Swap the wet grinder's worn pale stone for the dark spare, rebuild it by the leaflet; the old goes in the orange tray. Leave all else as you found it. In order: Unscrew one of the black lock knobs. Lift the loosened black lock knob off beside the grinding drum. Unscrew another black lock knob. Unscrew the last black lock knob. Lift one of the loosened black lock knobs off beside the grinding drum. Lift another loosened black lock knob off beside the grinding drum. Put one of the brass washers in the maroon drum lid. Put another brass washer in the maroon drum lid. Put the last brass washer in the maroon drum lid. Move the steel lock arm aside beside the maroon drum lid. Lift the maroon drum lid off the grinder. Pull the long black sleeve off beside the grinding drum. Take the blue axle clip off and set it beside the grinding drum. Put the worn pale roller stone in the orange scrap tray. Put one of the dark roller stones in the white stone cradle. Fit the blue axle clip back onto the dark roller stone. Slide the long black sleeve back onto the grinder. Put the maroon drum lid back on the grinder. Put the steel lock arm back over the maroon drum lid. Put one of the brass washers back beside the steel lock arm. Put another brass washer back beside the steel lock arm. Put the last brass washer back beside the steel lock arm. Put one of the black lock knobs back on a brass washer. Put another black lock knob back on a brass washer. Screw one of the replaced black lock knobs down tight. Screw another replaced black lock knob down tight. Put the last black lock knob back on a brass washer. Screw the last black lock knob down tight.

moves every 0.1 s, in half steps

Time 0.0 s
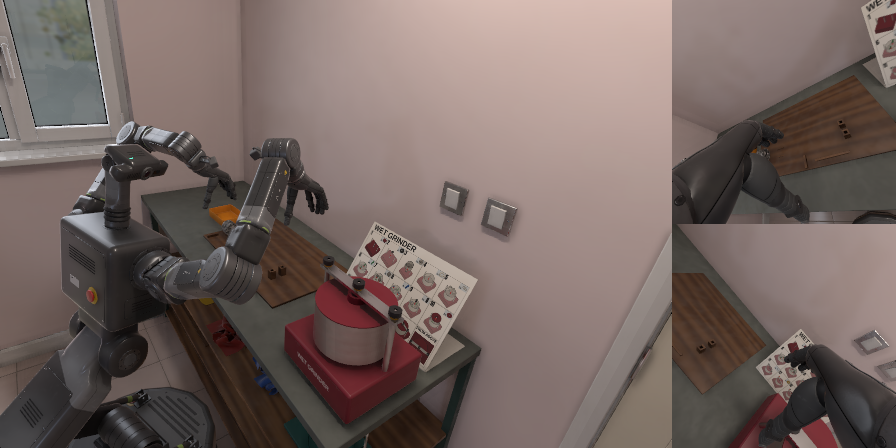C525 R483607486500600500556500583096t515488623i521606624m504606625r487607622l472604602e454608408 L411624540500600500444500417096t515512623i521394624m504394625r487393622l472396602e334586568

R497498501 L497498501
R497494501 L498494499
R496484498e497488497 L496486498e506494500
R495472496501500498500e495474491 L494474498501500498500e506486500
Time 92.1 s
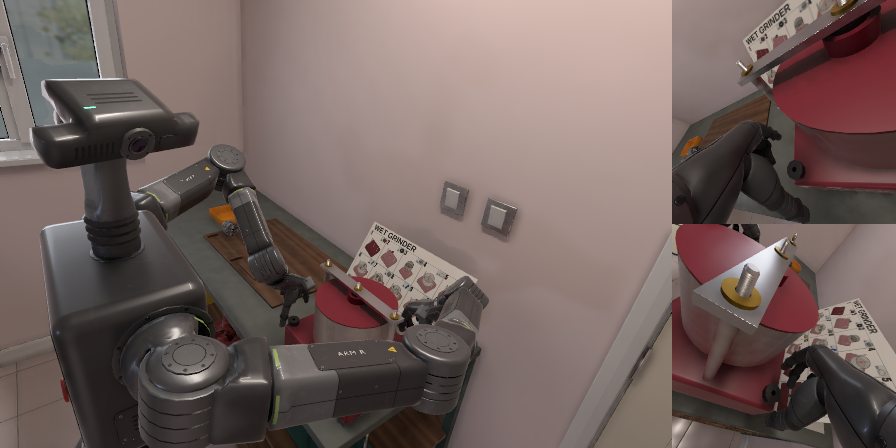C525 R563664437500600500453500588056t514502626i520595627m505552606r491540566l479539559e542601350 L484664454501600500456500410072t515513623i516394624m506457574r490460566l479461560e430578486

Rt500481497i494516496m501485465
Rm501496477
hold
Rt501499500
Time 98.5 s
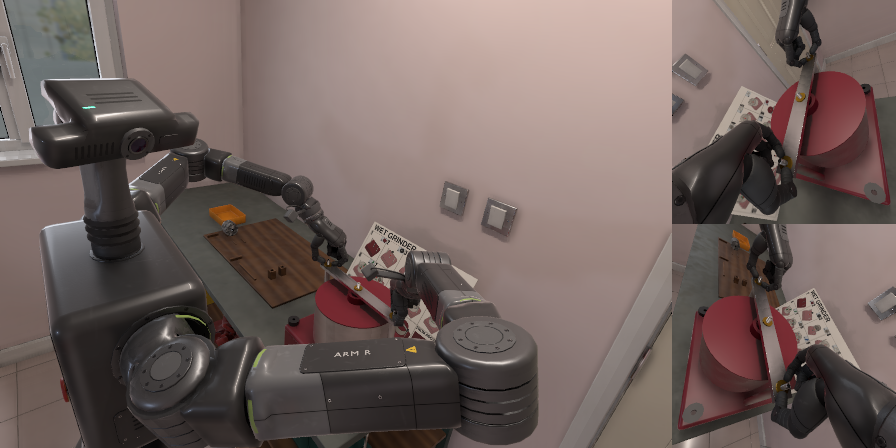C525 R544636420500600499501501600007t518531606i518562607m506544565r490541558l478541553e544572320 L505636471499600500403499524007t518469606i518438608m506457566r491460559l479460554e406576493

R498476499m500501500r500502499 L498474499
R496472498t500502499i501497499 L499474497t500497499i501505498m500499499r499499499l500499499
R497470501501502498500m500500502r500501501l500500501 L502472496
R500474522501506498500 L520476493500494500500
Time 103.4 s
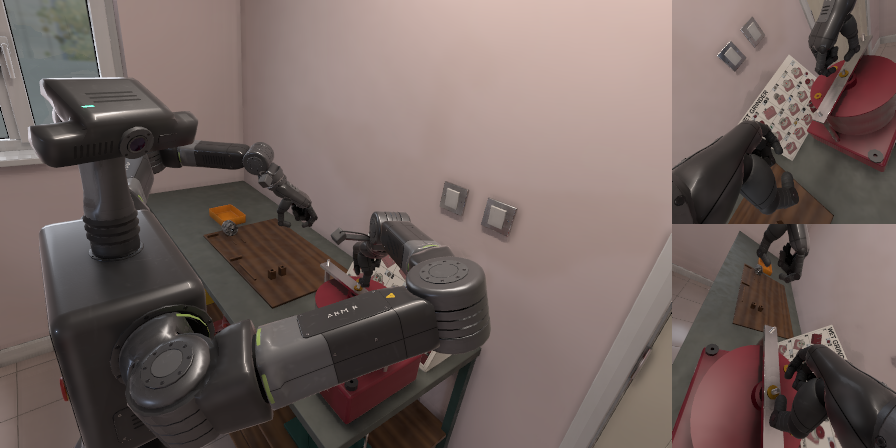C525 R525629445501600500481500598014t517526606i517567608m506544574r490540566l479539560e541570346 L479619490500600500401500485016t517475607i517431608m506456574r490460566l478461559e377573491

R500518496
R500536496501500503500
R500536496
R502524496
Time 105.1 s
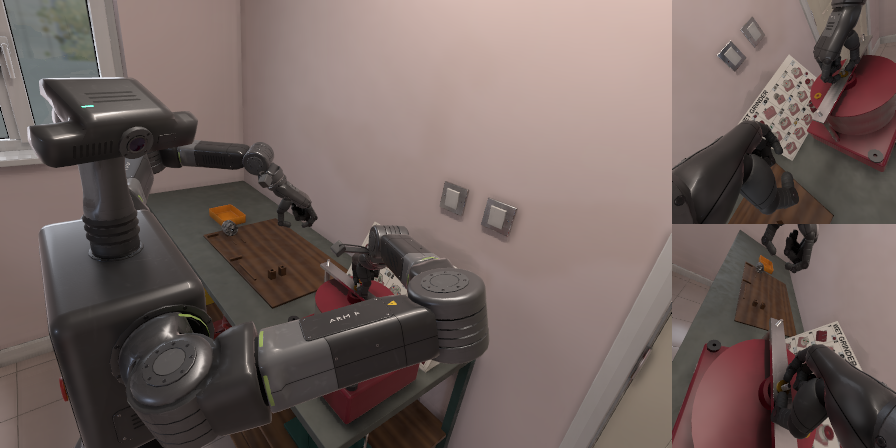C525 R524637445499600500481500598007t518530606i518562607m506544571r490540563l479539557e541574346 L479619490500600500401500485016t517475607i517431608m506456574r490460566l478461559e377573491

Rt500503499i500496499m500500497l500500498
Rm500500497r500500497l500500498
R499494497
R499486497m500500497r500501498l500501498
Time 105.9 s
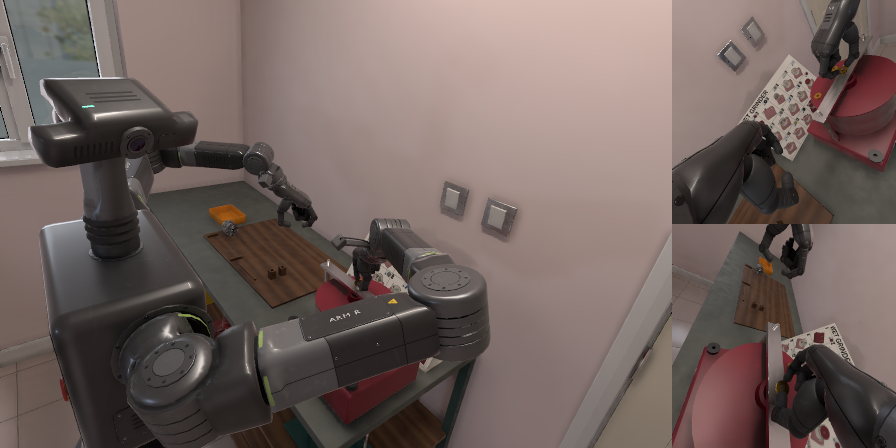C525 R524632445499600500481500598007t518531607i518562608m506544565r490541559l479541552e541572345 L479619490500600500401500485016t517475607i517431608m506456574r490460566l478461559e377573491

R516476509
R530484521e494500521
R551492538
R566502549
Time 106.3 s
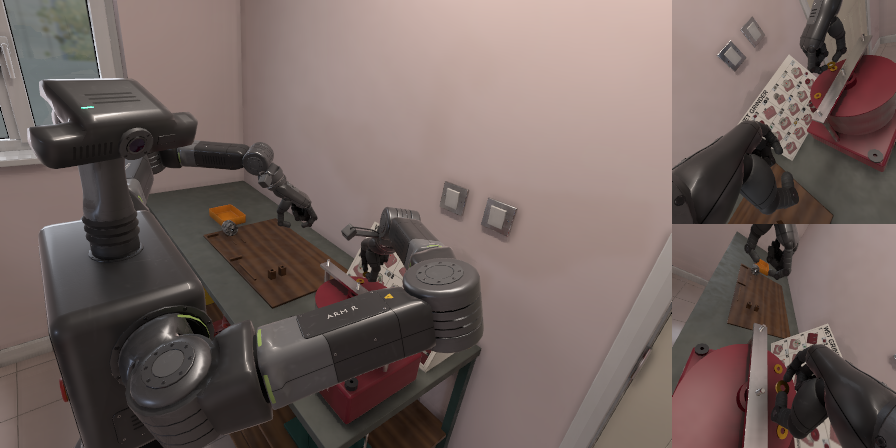C525 R531628451499600500481500598007t518531607i518562608m506545565r490542558l478541552e540573350 L479619490500600500401500484016t517475607i517431608m506456574r490460566l478461559e377574491

R553534539
R532562522
R513562505
R503550497e501522509
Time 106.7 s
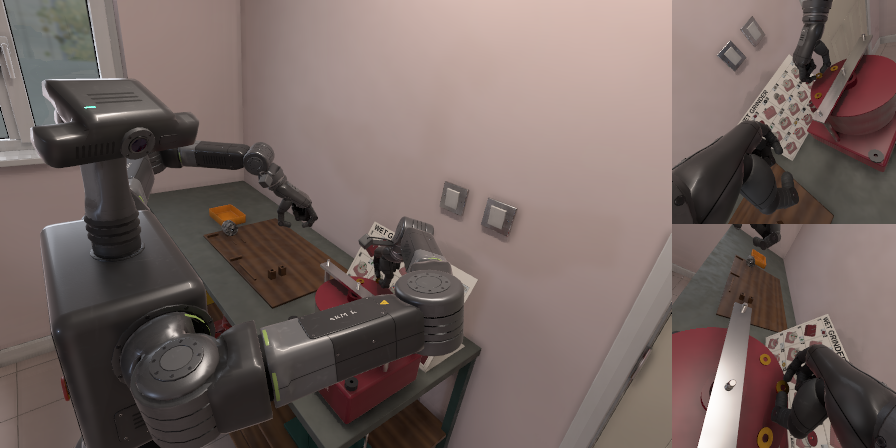C525 R540639457499600499481500598007t518531607i518562608m506545565r490542558l478541552e539583357 L480619490500600500401500485016t517475607i517431608m506456574r490460566l478461559e377574491

R498534495
R497522497t500502499i501497499r500501499
R499510497t500501500i500499500r500501500
Rt500499500i500501500r500499500
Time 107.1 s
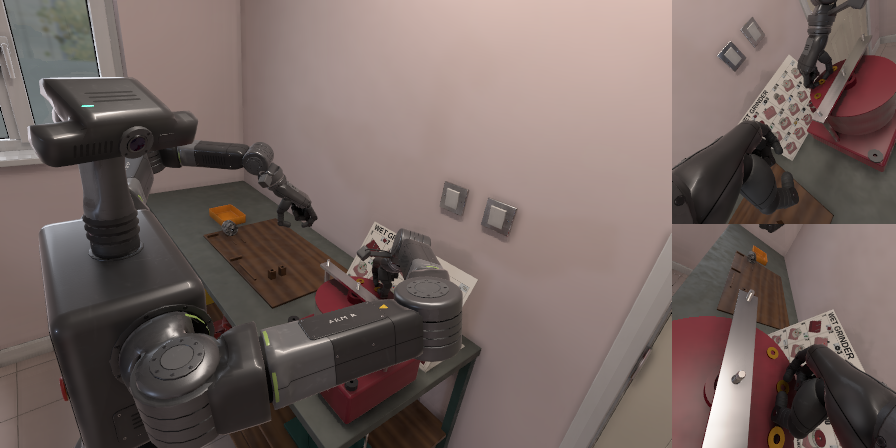C525 R539645457499600500481500598007t518531606i518562608m506545565r490542558l478541552e539585357 L479619490500600500401500485016t517475607i517431608m506456574r490460566l478461559e377573491

Rt500498500r500499500
Rt500497500i500503500
Rt500497500
Rt500496500i499506500m500500501r500500502l500499501
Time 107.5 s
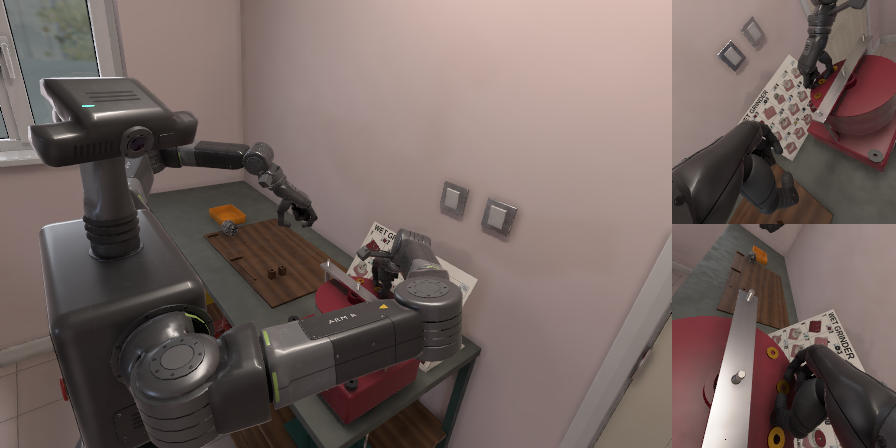C525 R539645457499600500481500598011t518528606i518564607m506545565r490541558l478541552e539585357 L479619490500600500401500485016t517475607i517431608m506456574r490460566l478461559e377573491

Ri499506500m500499505r500499504l501498503
Rt499498500i498506500m500500506l501498506
Ri499504501m500500506r500498503
R501496498m500500505r500499503
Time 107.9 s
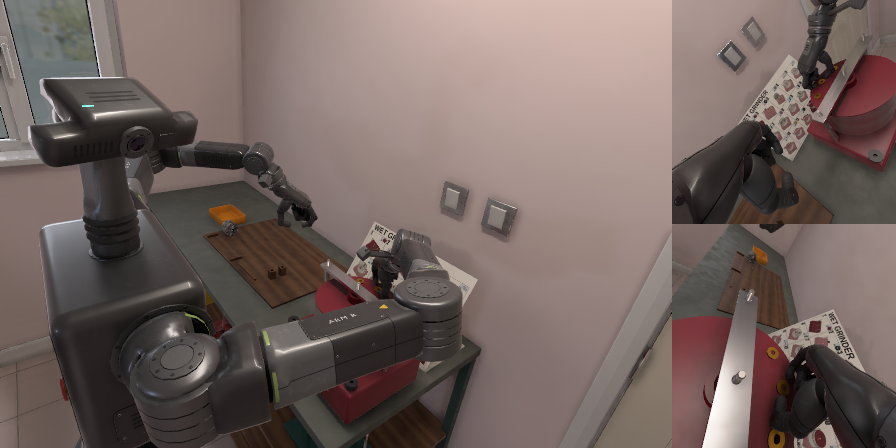C525 R539645457499600500481500598016t517525606i517569607m506544570r490540561l479539556e539585357 L479619490500600500401500485016t517475607i517431608m506456574r490460566l478461559e377573491

R501484498r500500502l500500502
R499468497r500500502
R499444497i500498500r500500502l500500501
R500428496r500500502l500500501
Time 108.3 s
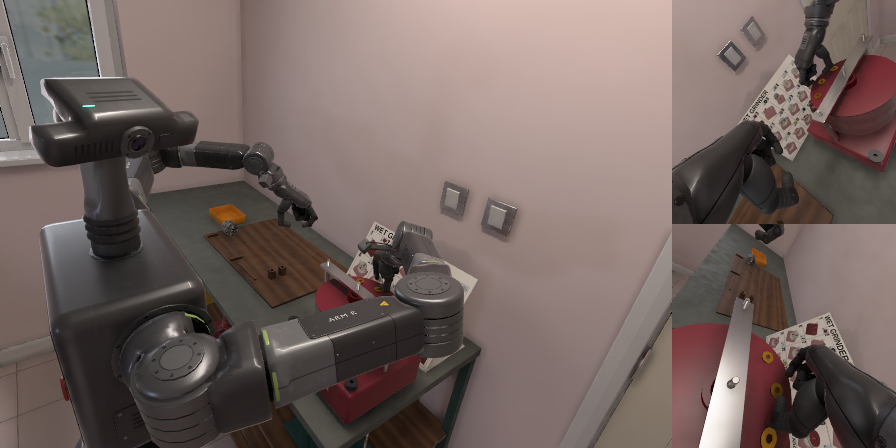C525 R540638457499600500481500598017t517525606i517571608m506544574r490539565l479539559e539582357 L480619490500600500401500485016t517475607i517431608m506456574r490460566l478461559e377573491

R500432496r500501501
R500444496m500500501r500501501e494470504
R499468497
hold
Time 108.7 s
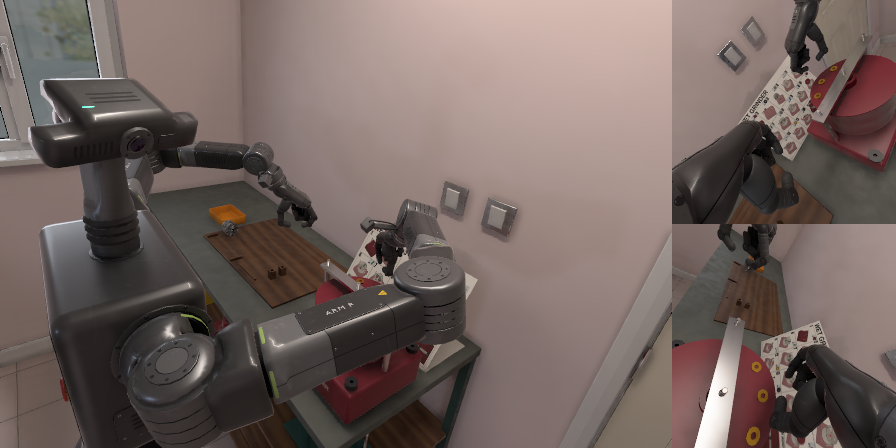C525 R540627457500600500481500598016t517525606i517569608m506544574r490540566l478539560e538576356 L479619490500600500401500484016t517475607i517431608m506456574r490460566l478461559e377574491

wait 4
R500498496
hold
hold
hold
Rt500499501i500501502
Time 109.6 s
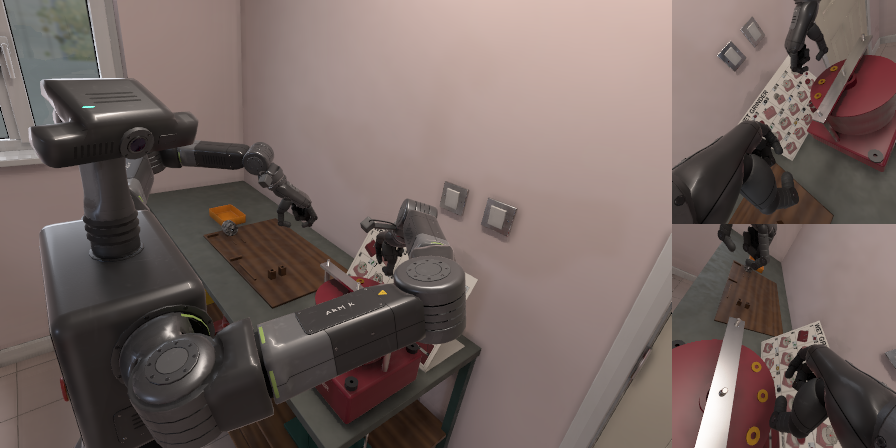C525 R539627457499600500481500598016t517525606i517569608m506544575r490540566l478539560e538576356 L479619490500600500401500485016t517475607i517431608m506456574r490460566l478461559e377573491

Rt501494508i500508510m499500511
R500496496t501481517i501522517m498513534
Rt500470516i504531514m499544548
Rt500471509i506526506m501558538
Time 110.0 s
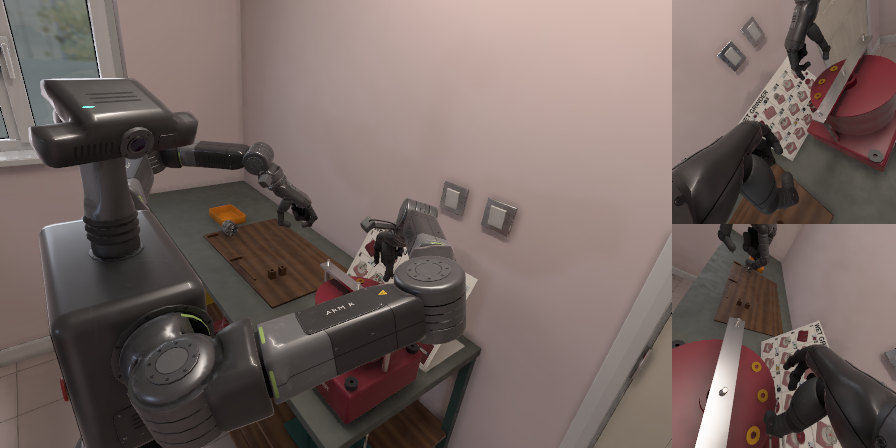C525 R540627457499600500481500598066t518502624i519597626m504567618r490540566l478539560e538576356 L479619490500600500401500485016t517475607i517431608m506456574r490460566l478461559e377573491

Rt498480500i506513499m502548517
Ri504505499m501526502
Rt498496499
hold
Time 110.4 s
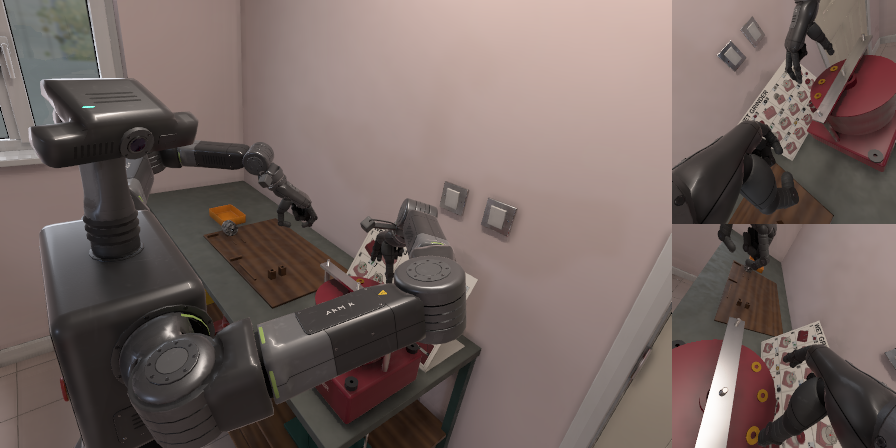C525 R540627457499600500481500598096t516488623i524605624m506605626r490540566l478539560e538576356 L479619490500600500401500485016t517475607i517431608m506456574r490460566l478461559e377573491

hold
R489492489500524500500t500510502i500494501m500497500
R476486479500546500500t500512501i500488501m500491499e494436474
R470482473501558498500t500512501i500485501m500489500e479408478
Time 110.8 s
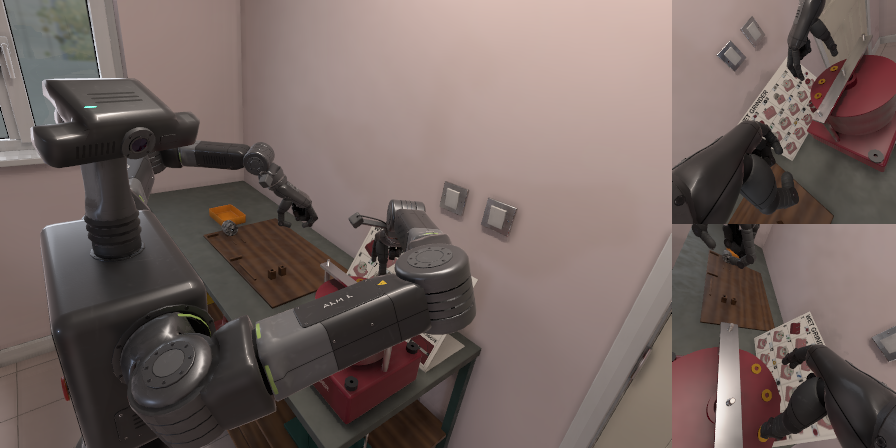C525 R537626455499600500498500600091t515495625i524599625m506602625r490540566l478539560e538569353 L480619490500600500401500485016t517475607i517431608m506456574r490460566l478461559e377573491

R468486472500562500500t500511500i500488500m500488500e464404492
R466490473500566500500t500512500i500488500m500487500
R468490474500566500500t500512500i500488500m500488500
R466490473499568502500t500512500i500489500m500488500e455442520 L501498498
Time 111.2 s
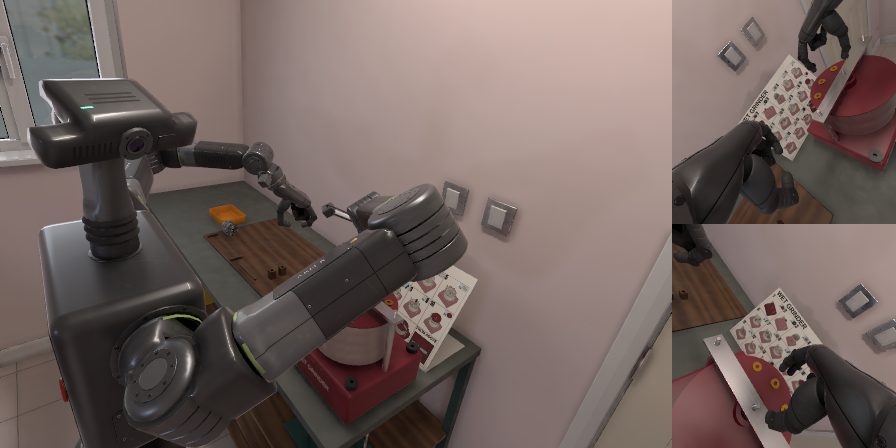C525 R529623449500600500550500586057t515511624i524581626m506585625r490540566l478539560e529549353 L479619490500600500401500485016t517475607i517431608m506456574r490460566l478461559e377574491

R465490470499572502500t500504500i500495500m500494500e471474523
R473500476500560500500t500503500i500497500m500495500e493504523
R483518484500538500500t500502500m500496500e506526522
R491522490500518500500t500502500i500498500m500498500e511528515
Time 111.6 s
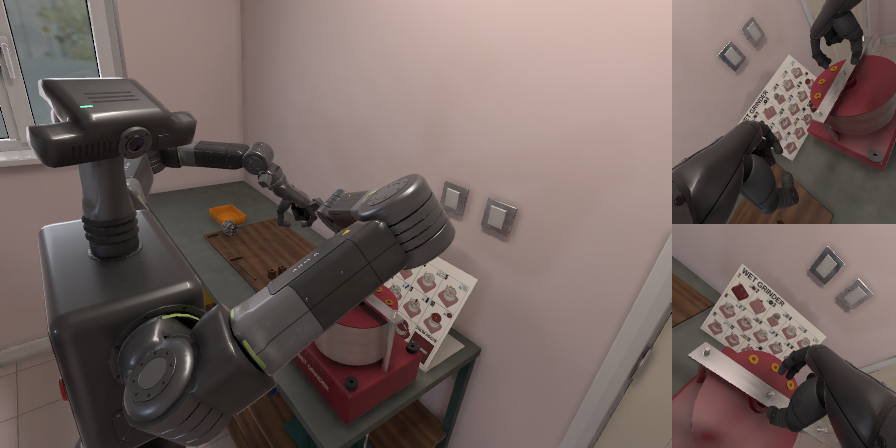C525 R524624445500600500577500564048t515515624i524577626m506578625r490540566l478539560e526548357 L479619490500600500401500485016t517475607i517431608m506456574r490460566l478461559e378573491

R496512494t500506499i500496499m500497499r500500497l501500498
Rt499500500i500499500m501500500r501500500l501500500
Rt500501500i500501500m501499500r500500501
Rl500500501
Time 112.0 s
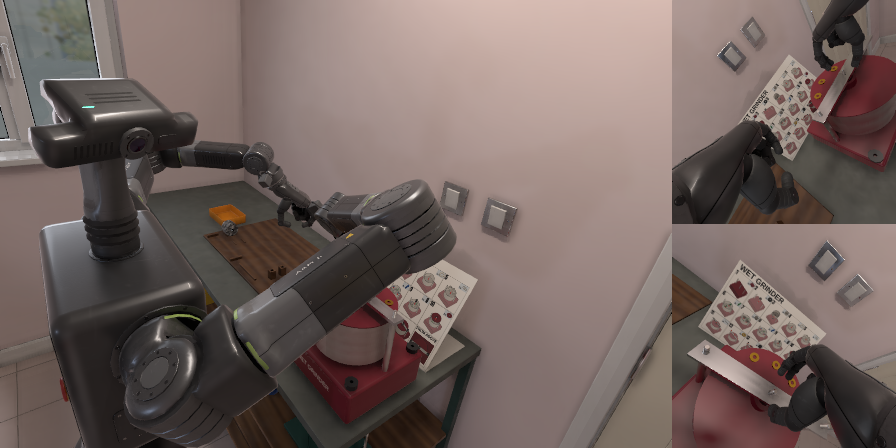C525 R524626445500600500579500562044t515517624i524576625m507577625r490540566l479539559e527550358 L479619490500600500401500485016t517475607i517431608m506456574r490460566l478461559e377573491

hold
hold
hold
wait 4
R499520497e510522506
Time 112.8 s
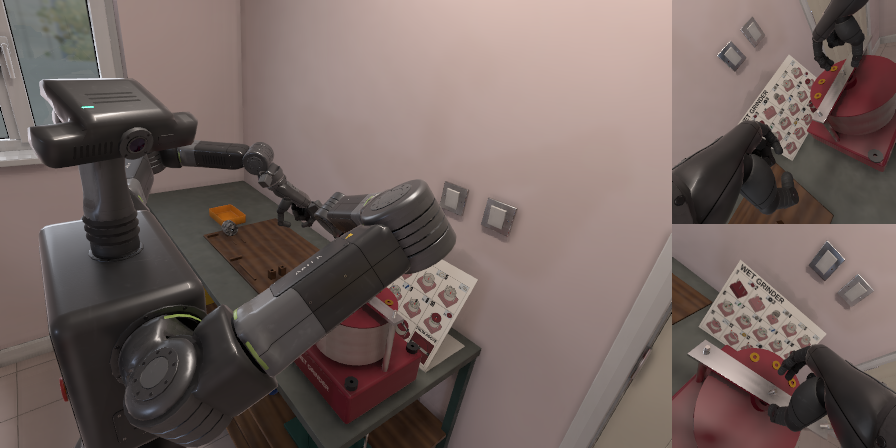C525 R524626445500600500579500562044t515518624i524576625m507576625r490540566l479539560e527550358 L479619490500600500401500485016t517475607i517431608m506456574r490460566l478461559e377573491

R499540497e519540512
R499542497e517538511
R499528497e514532508
R499516497e508522506
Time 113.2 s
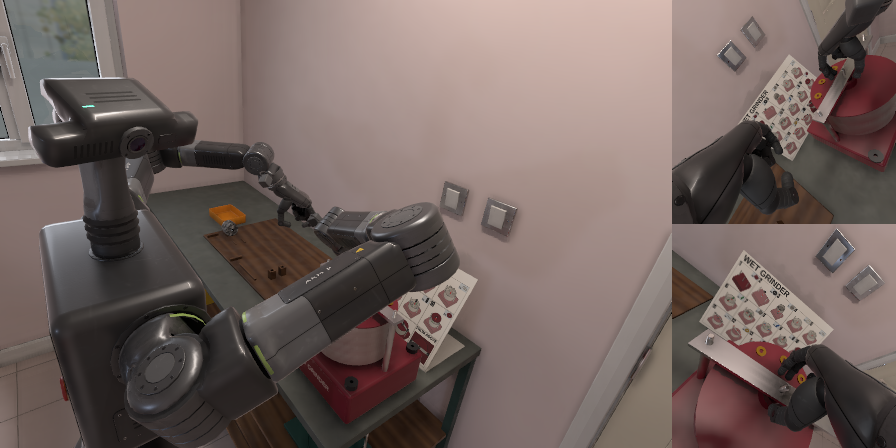C525 R524635445500600500579500562044t515518624i524576625m507576625r490540566l479539560e530558359 L480619490500600500401500485016t517475607i517431608m506456574r490460566l478461559e377573491

Re503510503
hold
Rt500503500i500497500m500498500
Rt500505500i500495500m500495500
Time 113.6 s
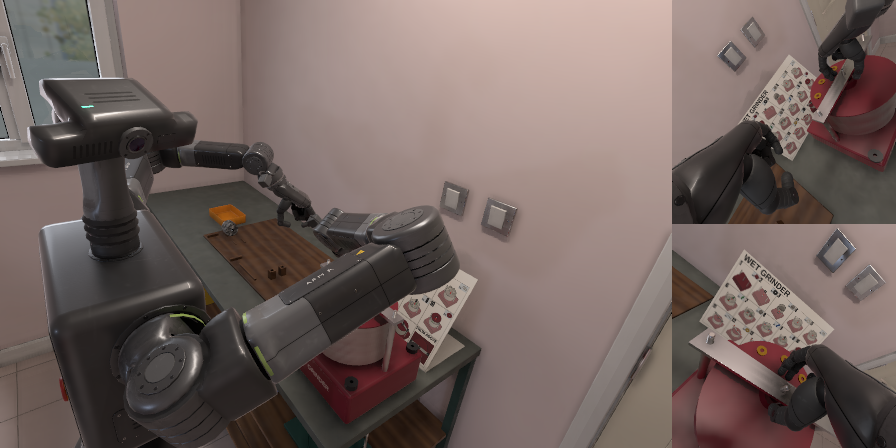C525 R524635445500600500579500562041t515519624i524575625m507575625r490540566l479539560e531559360 L479619490500600500401500485016t517475607i517431608m506456574r490460566l478461559e377573491

Ri500495500
Rt500504500i500495500m500495500
Rt500504500i500495500m500495500
Rt500504500i500495500m500495500
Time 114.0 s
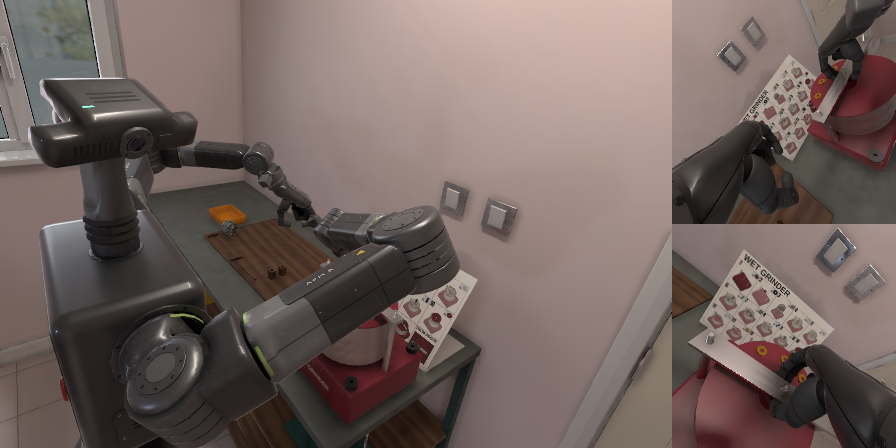C525 R524635445500600500579500562030t515524624i524569625m507569625r490540566l479539560e531559360 L479619490500600500401500485016t517475607i517431608m506456574r490460566l478461559e377573491

Rt500504500i500498500m500495500
Rt500505499i499498499m499498499r500500499
Rt501516496i499493498m499494497r500500497l500500498
Rt502526491i498487496m499489495
Rt502527490i499486496m500487495r500500497l501500497
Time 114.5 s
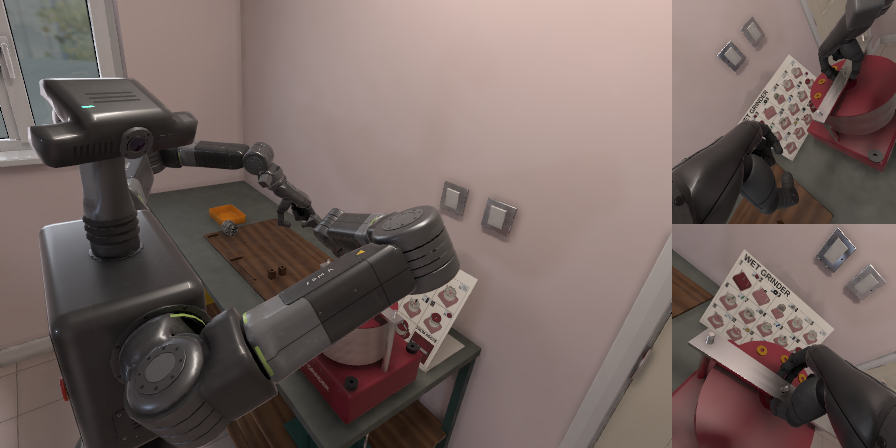C525 R524635445500600500579500562027t515526624i523568625m506568625r490540564l479539558e531559360 L479619490500600500401500485016t517475607i517431608m506456574r490460566l478461559e377573491

Rt503527491i498485496m500486495r500500497
Rr500500497l501501497
Rt502526491m499486495r500500497
Rt502527491r500500497l500500498
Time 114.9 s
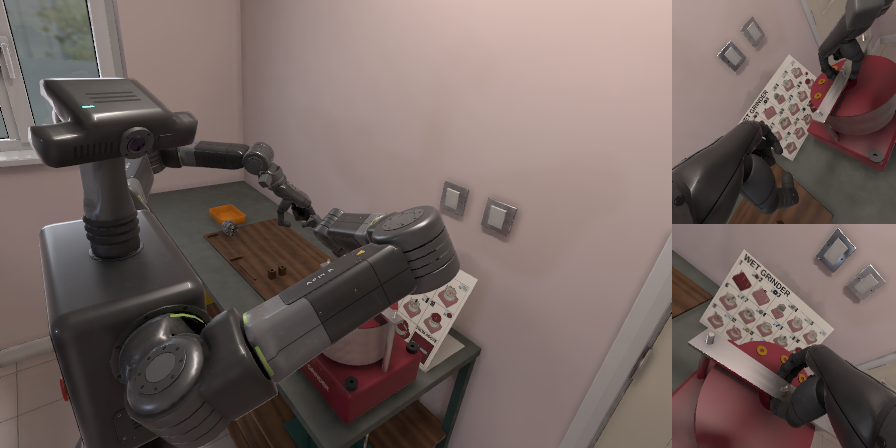C525 R524635445500600500579500562026t515526624i523567625m507567625r490540560l479540555e531559360 L479619490500600500401500485016t517475607i517431608m506456574r490460566l478461559e377573491

R500494496l500500498
R500482496r500501497l500500498
R499468497
R499458497
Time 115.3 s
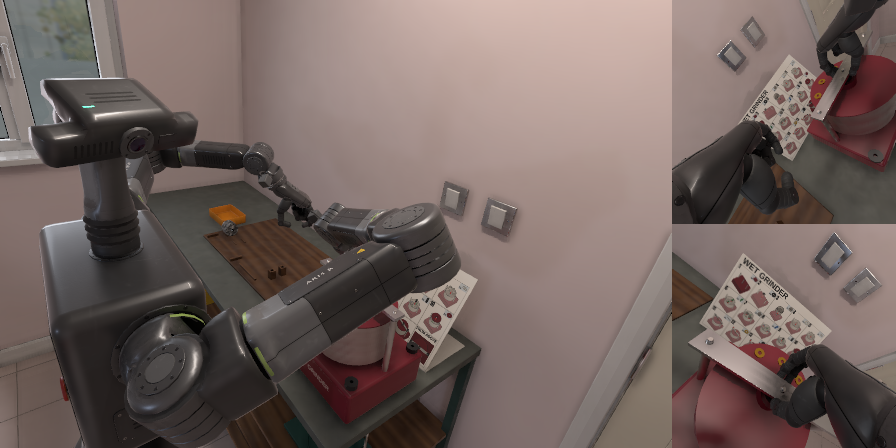C525 R524631445500600500579500562026t515526624i523567625m506567625r490541558l479540553e531557359 L479619490500600500401500485016t517475607i517431608m506456574r490460566l478461559e377573491

R499454497r500501499l500501499
R499468497
hold
Ri499486496r499501499l500501499
hold
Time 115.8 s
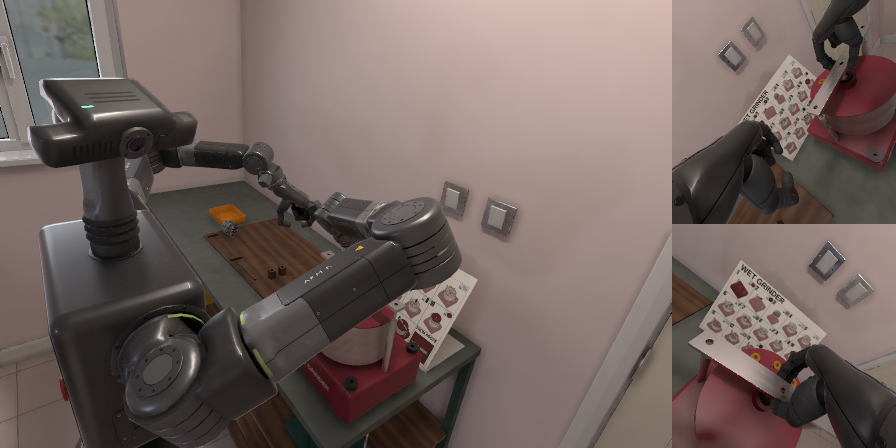C525 R524626445500600500579500562026t515526624i523567625m506567625r490542557l478541552e530555357 L479619490500600500401500485016t517475607i517431608m506456574r490460566l478461559e377573491

R502496494500498500500
R509488484500480500500e511498474
R518482473499460502500e525502445
R527486461499440502500e536516422
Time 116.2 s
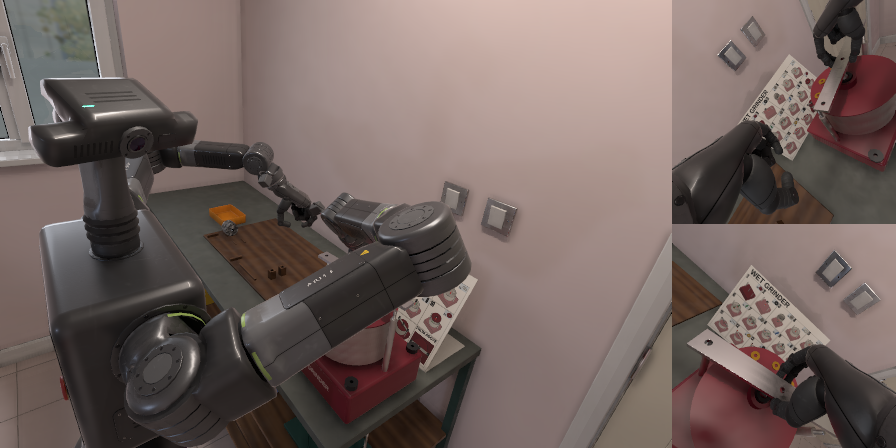C525 R526625443500600499569501573026t515526624i524567625m507567625r490542556l478542551e533555351 L479619490500600500401500485016t517475607i517431608m506456574r490460566l478461559e377573491

R532496455499426502500e540534413
R533498455499424502500e536542417
R530496458499428502500
R527496459500430500500
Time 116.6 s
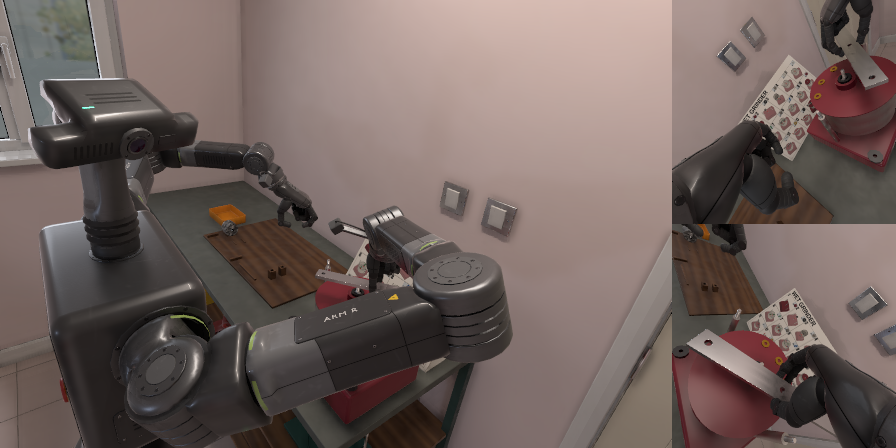C525 R533624433499600498521502598026t515526624i524567625m507567625r490542556l478542551e541563334 L480619490500600500401500485016t517475607i517431608m506456574r490460566l478461559e377573491

R527498459500430500500e528586458
R530498458499426502500e525598471
R534500453499424502500e513568488
R533502457500426500500
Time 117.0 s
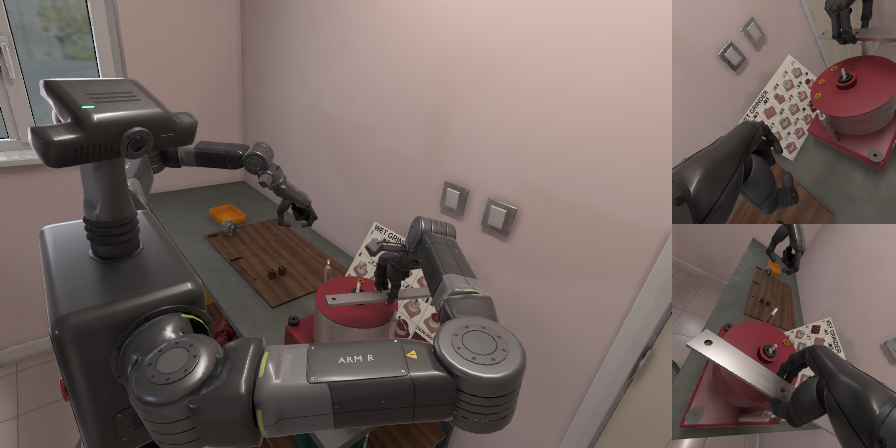C525 R540624425500600497467502594026t515526624i524567625m507567625r490542556l478542551e545580327 L480619490500600500401500484016t517475607i517431608m506456574r490460566l478461559e377573491

R523508466500440500500
R512512477499458502500
R505506489500480500500
hold
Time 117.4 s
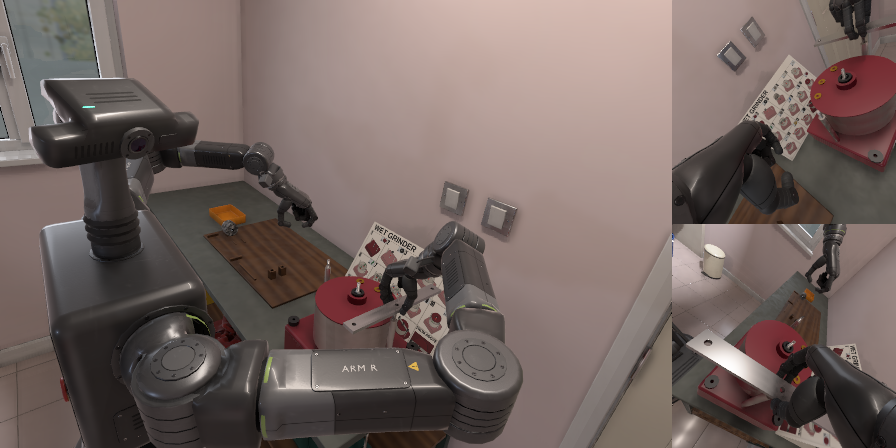C525 R543627420500600498439502579026t515526624i524567625m507567625r490542556l478542551e546585329 L480619490500600500401500485016t517475607i517431608m506456574r490460566l478461559e377573491

R499496497498500499500
hold
hold
R497504497503502499500
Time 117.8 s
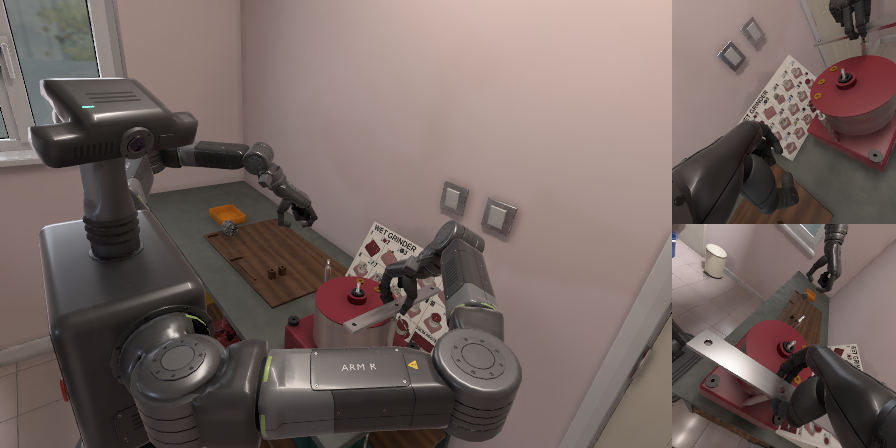C525 R543627420500600497439502579026t515526624i524567625m507567625r490542556l478542551e546585329 L479619490500600500401500485016t517475607i517431608m506456574r490460566l478461559e377573491

R495508496503504497500
R497506497
hold
R498498499t504527491r500501500
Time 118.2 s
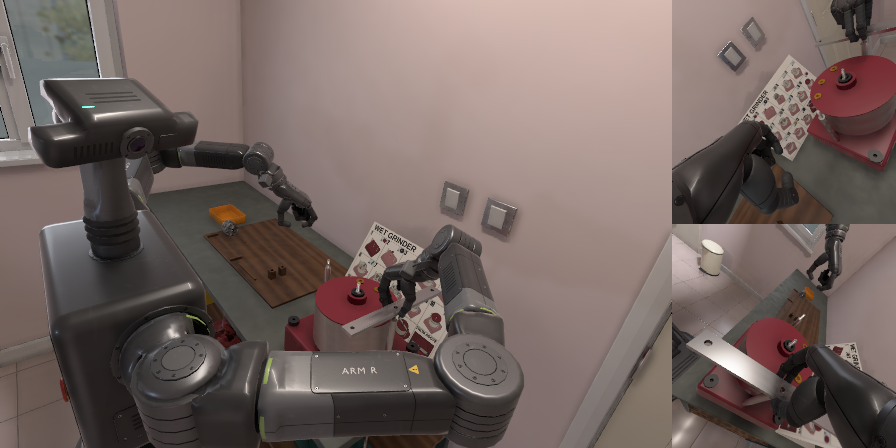C525 R543628420501600498440502580026t515526624i524567625m507567625r490542556l478542551e546586328 L479619490500600500401500485016t517475607i517431608m506456574r490460566l478461559e377573491

R498498499
hold
R497498497
R498498495
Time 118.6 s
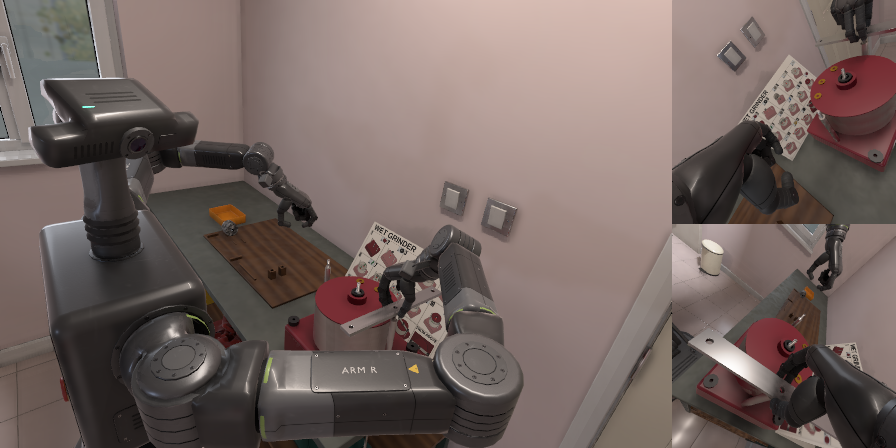C525 R543629420501600498440502580026t516526624i524567625m507567625r490543556l478542551e546586328 L480619490500600500401500485016t517475607i517431608m506456574r490460566l478461559e377573491

R499498493
R500498496
R502500496
R501500498
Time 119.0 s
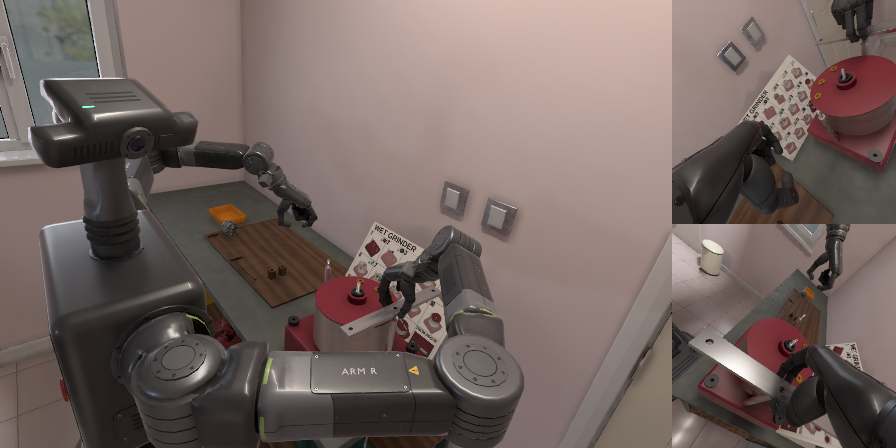C525 R543629419501600498440502580026t516526624i524567625m507567625r490543556l478542551e546586327 L479619490500600500401500485016t517475607i517431608m506456574r490460566l478461559e377573491

R502500501
R500500500
R498500499
R496498498
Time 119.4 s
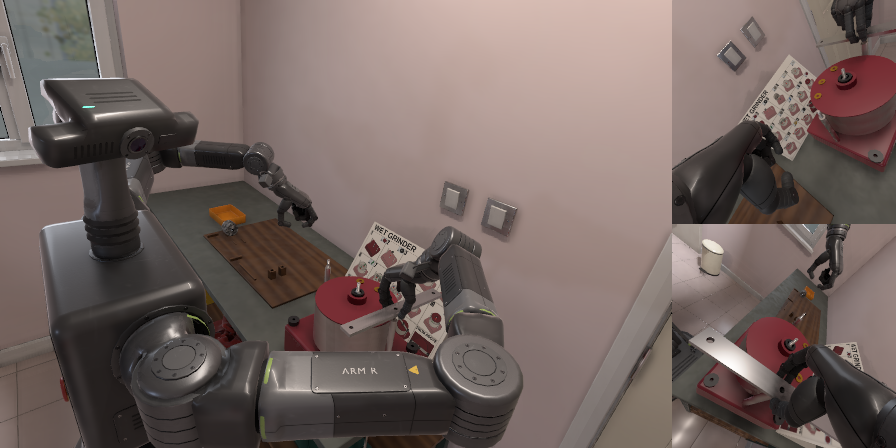C525 R543629420501600498440502580026t516526624i524567625m507567625r490543556l478542551e546586328 L480619490500600500401500485016t517475607i517431608m506456574r490460566l478461559e377573491

R495496496
hold
R498498495
hold
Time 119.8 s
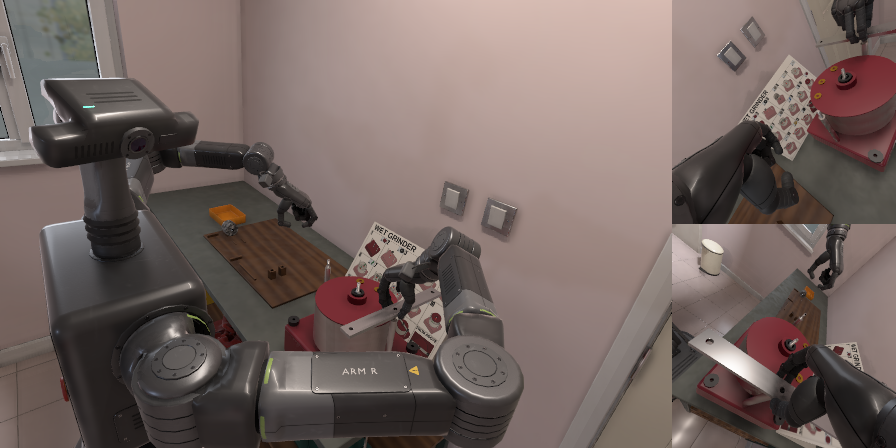C525 R543629420501600498440502580026t516526624i524567625m507567625r490543556l478542551e546587327 L480619490500600500401500485016t517475607i517431608m506456574r490460566l478461559e377573491

R499498497
R499498497
hold
hold
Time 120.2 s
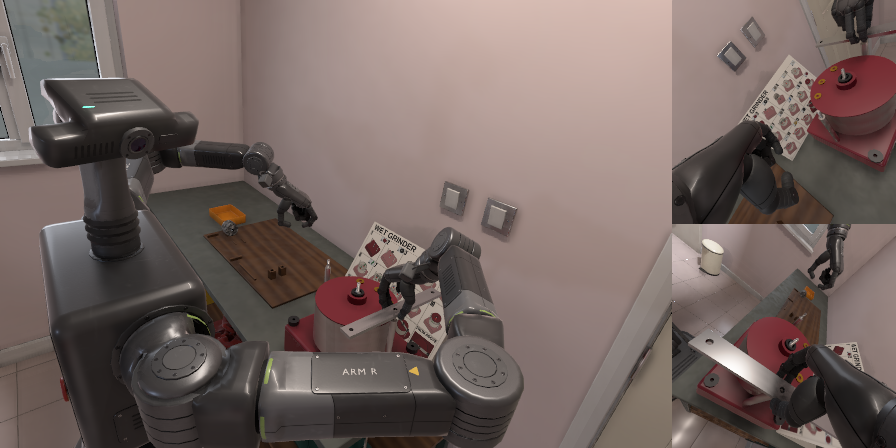C525 R543630420501600498440502580026t516526624i524567625m507567625r490543556l478542551e546587327 L479619490500600500401500485016t517475607i517431608m506456574r490460566l478461559e377573491

R499510497
R499522497t502527490m499487495
R499524497
R499518497t501521494i498489497m499490497
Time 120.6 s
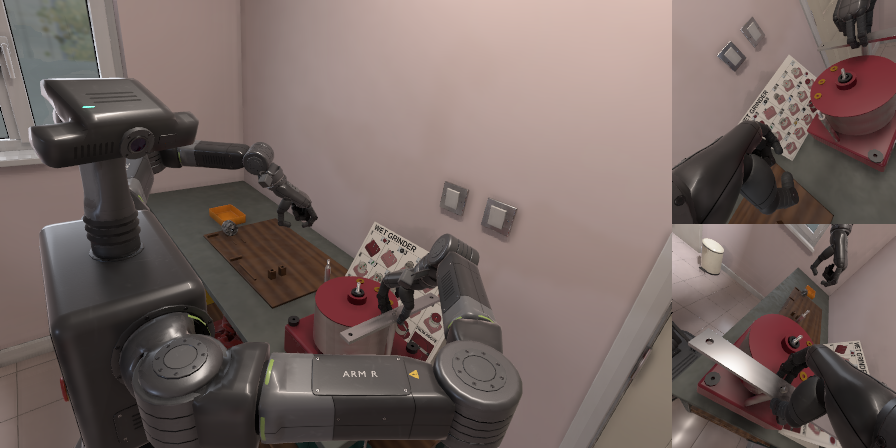C525 R543634420501600498440502580026t516526624i524567625m506567625r490543556l478542551e546589327 L480619490500600500401500485016t517475607i517431608m506456574r490460566l478461559e377573491

R499510497t500507499i499496499m500497499
R499500497500502500500t500499500i500501500m501500500e501494498 Le502502501
Rt500499500m501501500
Rt501499500i501502500m500502500
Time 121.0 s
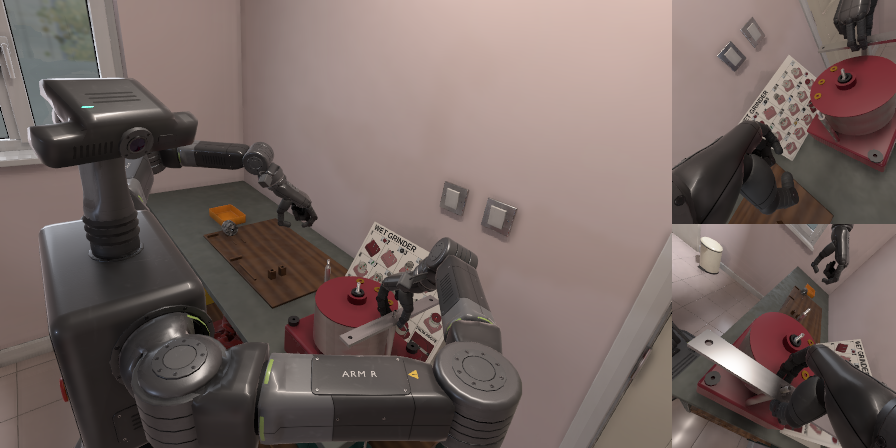C525 R543635420501600498441502580030t515523624i524568625m507568625r490543556l478542551e546588327 L479619490500600500401500485016t517475607i517431608m506456574r490460566l478461559e377574491

Rt501498500i500503500m500503500
Rt500495500i500506500m500506500r500499501l500499501
Rt500493500i500507500m500507500r500498504
Rt499499500i500501500m500501500r500499503l501498505
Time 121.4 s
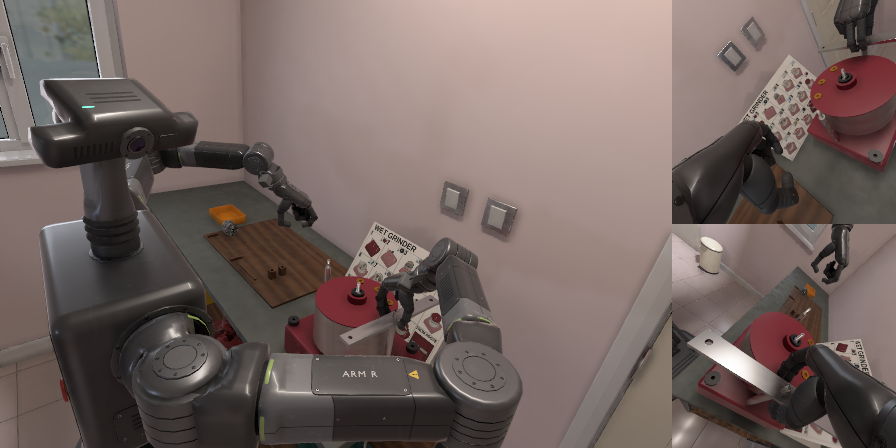C525 R543635419501600498441502580040t515519624i524574625m507574625r490542557l478541552e546589327 L480619490500600500401500485016t517475607i517431608m506456574r490460566l478461559e377574491

R499488497t500497500i500504500m500504500r500499507l501499504
R499472497t500492500i500508500m500508500l501498504
R495456502500506500500t500489500i500512500m500512500l500500504
R490446509500514500500r500500502l500500504
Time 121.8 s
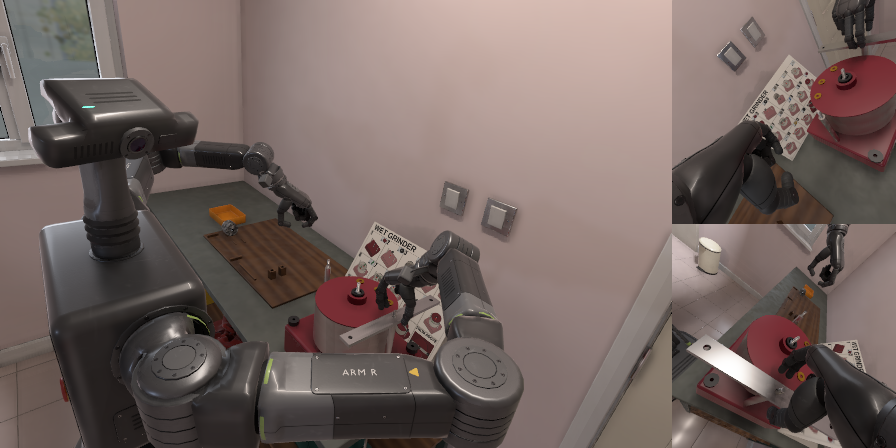C525 R543631420501600498441502581051t515514625i524580626m507580625r490541564l479539556e546586327 L480619490500600500401500485016t517475607i517431608m506456574r490460566l478461559e377574491

R476458527500534500500r500500502l500500502
R463480548503558499500t500498500l501500501e495460511
R455494557503568499500e492452519
R455494557503570499500e489448532
